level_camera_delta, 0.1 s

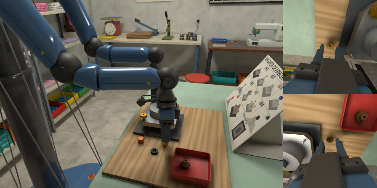R 74 459 586, 0 100 0, -2 0 -100, 38. L 58 460 867, 0 100 0, -35 0 -94, 38. Base. Camera 1367, -1 44 90, 100 3 0

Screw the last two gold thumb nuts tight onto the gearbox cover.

R500507500 L500507500 B500500500
